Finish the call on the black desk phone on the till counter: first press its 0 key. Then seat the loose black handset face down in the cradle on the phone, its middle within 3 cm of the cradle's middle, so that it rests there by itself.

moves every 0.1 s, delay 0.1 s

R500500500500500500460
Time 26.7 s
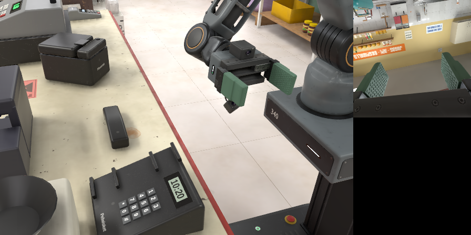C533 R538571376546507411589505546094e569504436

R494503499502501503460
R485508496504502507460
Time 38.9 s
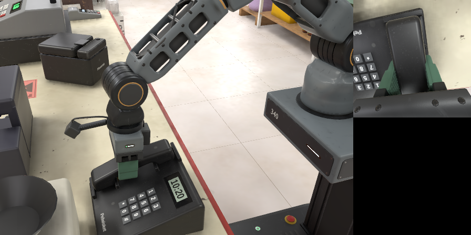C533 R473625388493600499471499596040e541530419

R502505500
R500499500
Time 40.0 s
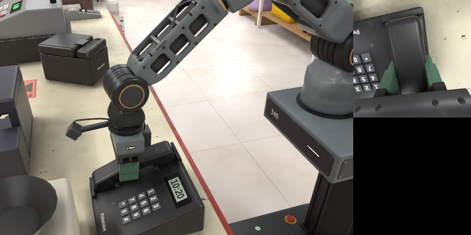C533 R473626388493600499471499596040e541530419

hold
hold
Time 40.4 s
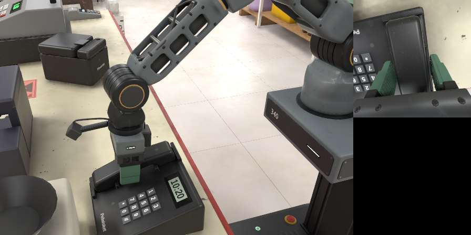C533 R473626388493600499471499596059e541530419

R500497500
R501488500
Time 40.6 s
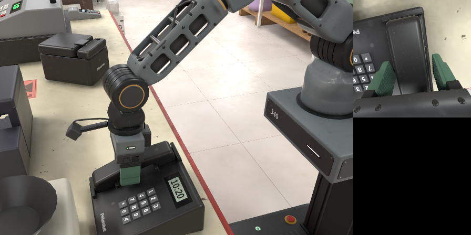C533 R473626388493600499471499596066e541530419

R502475501500500500528
R505461502498500502500
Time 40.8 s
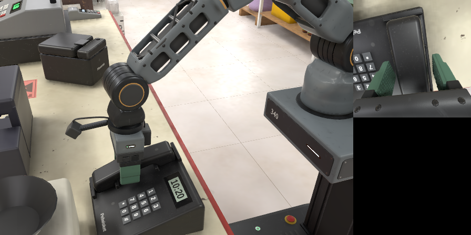C533 R473624388493600499471499596066e542529419

R508452503497500506500
R512450506495500509500
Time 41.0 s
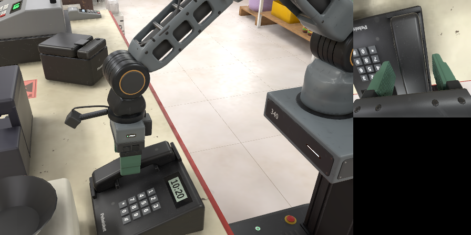C533 R474617389492600498471500596066e545525420

R515456507495500510500
R514466507495500509500
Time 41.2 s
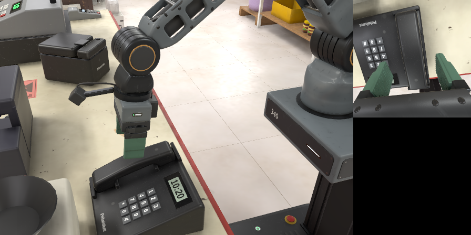C533 R476606390486599494471501596081e552517423

R511478505497500505500
R506489503499500502500
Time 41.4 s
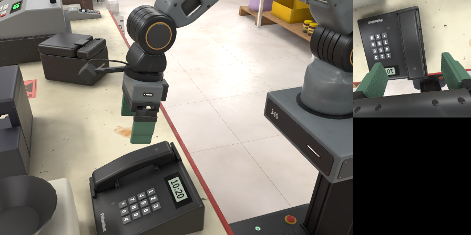C533 R480598391479597491471503596094e559511427

hold
hold
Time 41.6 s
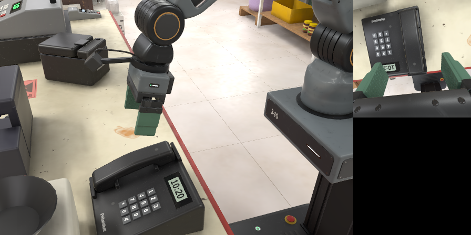C533 R481596392477597490471503596094e561509428

hold
hold
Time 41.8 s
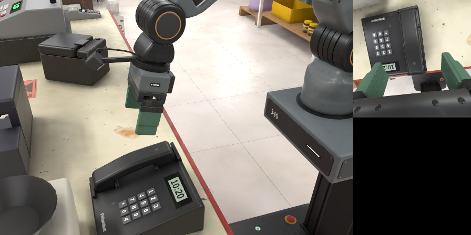C533 R481595392477597490471503596094e562509428

hold
hold
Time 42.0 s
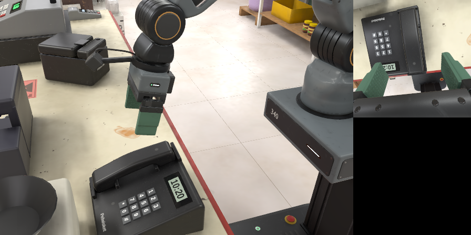C533 R481595392477597490471503596094e562509428

hold
hold
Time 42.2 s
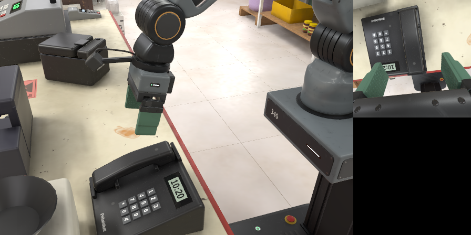C533 R481595392477597490471503596094e562509428

hold
hold
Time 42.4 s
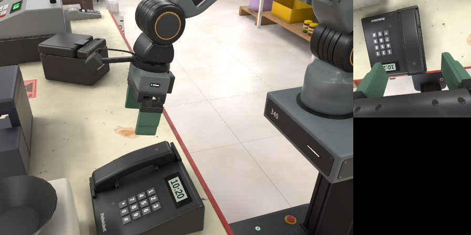C533 R481595392477597490471503596094e562509428

done
